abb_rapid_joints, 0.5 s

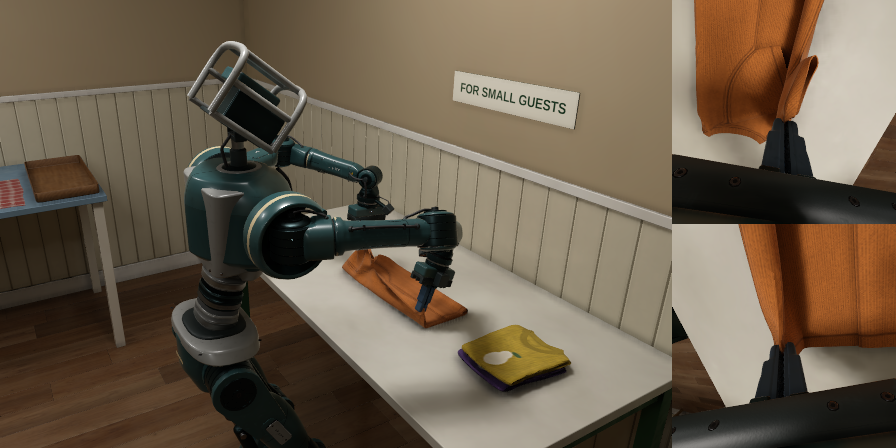R joints 90 23 -116 73 -66 79 132, 468 -142 61, -35 0 -94, 94 2 -35, 3. L joints 91 37 -100 92 -86 83 145, 480 170 129, -8 0 -100, -100 -1 8, 3. Torso joints 412. Base. Camera -415 -1232 874, 46 80 -38, 87 -49 0
T_ROB_R: MoveAbsJ [90.3,22.8,-116.4,72.6,-65.9,79.4,132.1], vmax, fine, tool0;
T_ROB_R: g_MoveTo 3.2;
T_ROB_L: MoveAbsJ [91.0,36.8,-100.3,91.7,-85.9,83.1,144.7], vmax, fine, tool0;
T_ROB_L: g_MoveTo 2.6;
Set_torso [411.7];
Set_base [0.0,0.0,0.0];

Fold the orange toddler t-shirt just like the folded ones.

T_ROB_R: MoveAbsJ [86.4,16.9,-115.4,58.2,-61.9,87.2,124.6], vmax, fine, tool0;
T_ROB_R: g_MoveTo 1.0;
T_ROB_L: MoveAbsJ [87.9,28.3,-101.1,72.6,-84.3,82.4,134.0], vmax, fine, tool0;
T_ROB_L: g_MoveTo 0.5;
Set_base [-0.1,0.2,0.0];
